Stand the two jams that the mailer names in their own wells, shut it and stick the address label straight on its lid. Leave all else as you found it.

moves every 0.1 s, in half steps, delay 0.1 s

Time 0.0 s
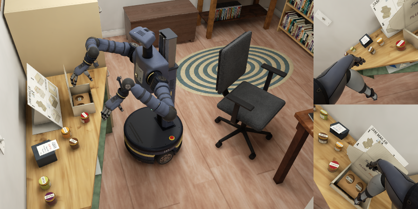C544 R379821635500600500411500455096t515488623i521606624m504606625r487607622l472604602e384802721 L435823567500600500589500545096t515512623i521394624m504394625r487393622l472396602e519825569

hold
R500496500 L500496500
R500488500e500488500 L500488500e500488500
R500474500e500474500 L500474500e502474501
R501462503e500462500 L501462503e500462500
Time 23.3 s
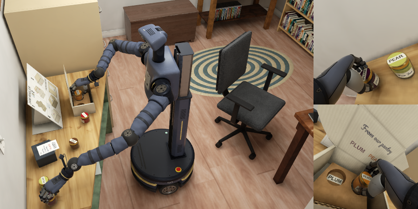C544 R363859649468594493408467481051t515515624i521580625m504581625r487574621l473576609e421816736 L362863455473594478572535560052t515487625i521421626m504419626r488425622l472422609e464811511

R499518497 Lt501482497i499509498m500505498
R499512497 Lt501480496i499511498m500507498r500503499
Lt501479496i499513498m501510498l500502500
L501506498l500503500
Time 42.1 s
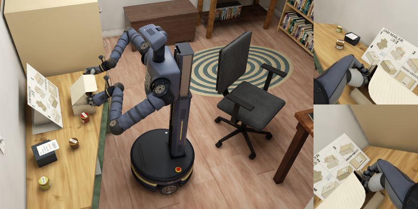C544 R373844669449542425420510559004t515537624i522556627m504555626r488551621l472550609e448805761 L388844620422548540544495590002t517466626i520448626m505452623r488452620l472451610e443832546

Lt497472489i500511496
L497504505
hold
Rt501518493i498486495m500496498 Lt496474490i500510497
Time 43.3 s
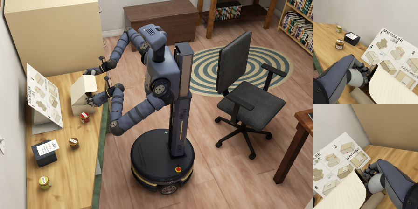C544 R373845668451542424419511558020t515529625i521566626m504563625r488561621l472562609e447805761 L387845620422547541544496590003t516465625i522445627m504450624r488450621l472451610e444833546

Ri500500499r499503500l500504500 Lt496487496
Ri500498499 Li499506498
R501498503i500497499m501499500l500502500
R504496506
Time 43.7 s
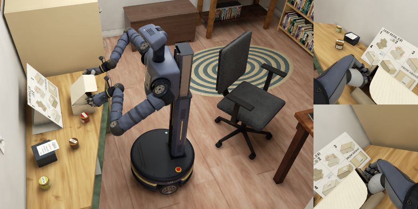C544 R373845668451542424419511558020t515530624i521566625m504564626r487564621l472565609e448805761 L387845620422547541544496590003t516466626i521447626m504450624r488450621l472451610e444833546

R507494512i500496500 Lt497487496m500501499
R512490517
R518486527i500497500
R517482535i500499500
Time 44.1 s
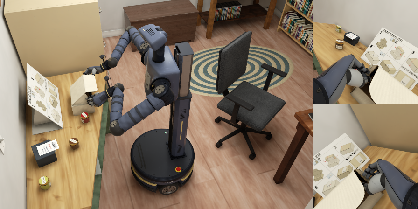C544 R376843672451542424419511558018t515530624i521563625m504563626r487564621l472566609e452802763 L387845620422547541544496590003t516466626i521447626m504450624r488450621l472451610e443833546

R495478542509490500500i500500501
R465472545518480500500i500501501
R445468527526470501500
R438468499532464502500
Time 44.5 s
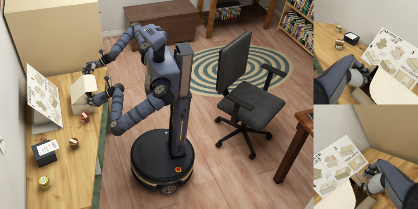C544 R371837679461551423412505548018t515530624i521563626m504563626r487564621l472566609e459797766 L387844621422547541544496589003t516466626i521447626m504450624r488450621l472451610e443833546

R437468479536460504500
R442470468539458503500
R450474461539456503500
R459482451543452503500
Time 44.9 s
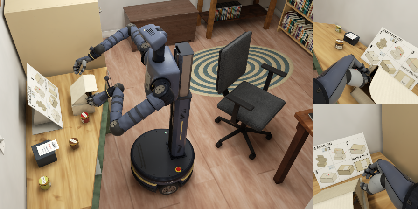C544 R359832674482570431402494519018t515530624i521563626m504563626r487564621l472566609e447799761 L387845621422547541544496589003t516466626i521447626m504450624r488450621l472451610e443833546

R467488444545448504500
R475496432547446503500e416488444
R484504423547446505500e413484432
R489510417547448505500e415482424
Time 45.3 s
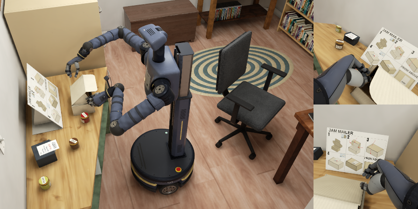C544 R355831660503590456403492477018t515530624i521563626m504563626r487564621l472566609e429797749 L387845621422547541544496589003t516466626i521447626m504450624r488450621l472451610e443832546

R493514412547448505500
R496514412547448505500
R498518412545450504500
R497532423539456503500
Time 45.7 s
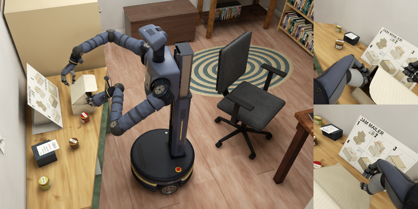C544 R354835643511599491419504442018t515530624i521563626m504563626r487564621l472566609e413793729 L387845621422547541545496589003t516466626i521447626m504450624r488450621l472451610e443833546

R496544438532464502500
R499548464521478501500
R502544483510490503500
R504534497502496501500
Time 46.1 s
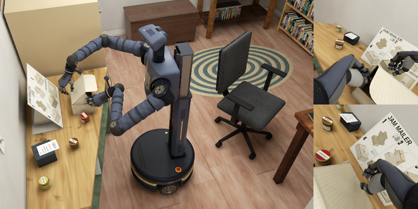C544 R354844635510599510431514429018t515530624i521563626m504563626r487564621l472566609e407795716 L387845621422547541545496589003t516466626i521447626m504450624r488450621l472451610e443833546

R504526502e502504505
R501514503
hold
hold
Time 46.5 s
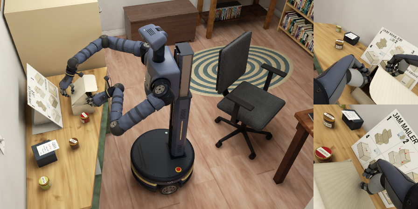C544 R354847635510599510431514429016t514532624i521563626m504563626r487564621l472566609e407795716 L387845621422547541545496589003t516466626i521447626m504450624r488450621l472451610e443833546

Rt501498501 L500500500t498490497i500504499e504506500
Rt502498501 Lt499497499i500501500e507514499
Rt502497501 L503498499t500501500i500499500m500499500r500499500l500499500e509516500
L505496498t500502500i500498500m500497500r500497500l500497500e509516500
Rt502496501 L510494494t500503499i500497500m500496500r500496500l500496500e512514497
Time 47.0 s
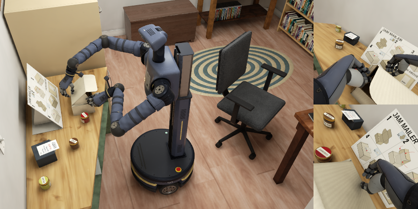C544 R354847635510599510431514429016t514532624i521563626m504563626r487564621l472566609e407795716 L388844621422548541545496589005t516468626i521446627m504450623r488450621l472451610e445836547

L518490491t500504500i500493501m500495501r500495500l500495500e514516494
Rt502496501 L526482483t499505499i500486500m500490501r500491500l499486500e520520492
Rt502495501 L535480477498500499500t499501499i500492498m500491501r500490500l500488500e524526487
L541472471487502500500i500494498l500492500e524524487
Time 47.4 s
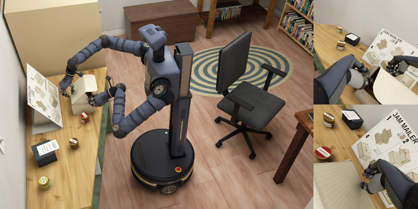C544 R354847635510599509431514429016t515532624i521563626m504563626r487564621l472566609e407795716 L392842618423548542545496589017t516472625i521440627m504441624r488442621l472440610e449840545

L543468474474506503500t500498500i500498499m500497501l501496500e519520493
L540466495461510503500e509522518
Rt502494502 L533464520452512503500t500499500e517556557
L527466535445514504500e528574585
